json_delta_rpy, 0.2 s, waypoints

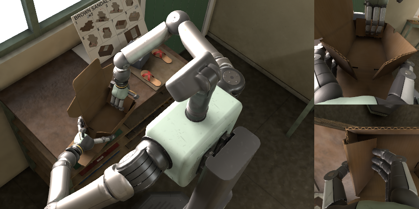R 512 -125 889, 1 1 -100, -26 97 0, 40, tips 0 -38 145, 23 22 146, 0 20 146, -23 19 148. L 493 49 880, 23 -95 -20, -97 -23 0, 126, tips 0 89 136, 23 -92 135, 0 -85 140, -23 -80 143. Base. Camera -224 608 2348, 34 -47 -81, -74 -67 8

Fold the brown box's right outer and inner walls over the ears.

{"right": {"position": {"x": 1.2, "y": -2.2, "z": -3.8}, "rotation": {"roll": -0.6, "pitch": 0.1, "yaw": -3.0}, "grip": 0.24, "thumb": {"thumb_x": 0.0, "thumb_y": -1.0, "thumb_z": 0.0}, "index": {"index_x": 0.0, "index_y": 1.0, "index_z": 0.0}, "middle": {"middle_x": 0.0, "middle_y": 1.0, "middle_z": 0.0}, "ring": {"ring_x": 0.0, "ring_y": 1.0, "ring_z": 0.0}}, "left": {"position": {"x": 1.3, "y": -2.9, "z": 0.6}, "rotation": {"roll": -0.1, "pitch": 0.1, "yaw": -0.5}, "thumb": {"thumb_x": 0.0, "thumb_y": -10.0, "thumb_z": 5.0}, "index": {"index_x": 0.0, "index_y": 4.0, "index_z": 2.0}, "middle": {"middle_x": 0.0, "middle_y": 11.0, "middle_z": 5.0}, "ring": {"ring_x": 0.0, "ring_y": 9.0, "ring_z": 3.0}}}
